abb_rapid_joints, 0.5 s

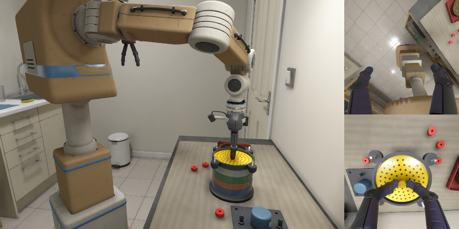R joints 79 67 -100 86 -69 -3 74, 343 -499 151, 0 1 -100, 82 57 1, 12, tips 0 -14 146, 0 15 146. L joints 128 13 -95 105 -84 36 -88, 327 117 444, 0 0 -100, 0 -100 0, 126, tips 0 75 146, 0 -74 147. Torso joints 670. Base. Camera -247 -875 467, 63 73 -25, 76 -65 -2
T_ROB_R: MoveAbsJ [78.7,67.0,-100.2,85.7,-68.7,-2.8,73.7], vmax, fine, tool0;
T_ROB_R: g_MoveTo 12.3;
T_ROB_R: Set_thumb [0.0,-13.6,145.8];
T_ROB_R: Set_index [0.0,15.3,146.3];
T_ROB_L: MoveAbsJ [127.7,13.2,-95.4,104.8,-83.5,36.2,-88.0], vmax, fine, tool0;
T_ROB_L: g_MoveTo 126.1;
T_ROB_L: Set_thumb [0.0,74.6,146.0];
T_ROB_L: Set_index [0.0,-74.0,146.6];
Set_torso [669.9];
Set_base [0.0,0.0,0.0];

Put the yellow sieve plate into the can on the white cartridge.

T_ROB_R: MoveAbsJ [76.8,66.3,-100.5,84.3,-66.4,-3.0,73.0], vmax, fine, tool0;
T_ROB_R: g_MoveTo 0.0;
T_ROB_R: Set_thumb [0.0,-8.5,143.8];
T_ROB_R: Set_index [0.0,7.4,143.3];
T_ROB_L: MoveAbsJ [127.7,13.0,-95.4,104.7,-83.5,36.2,-88.0], vmax, fine, tool0;
Set_base [-0.1,0.0,0.0];
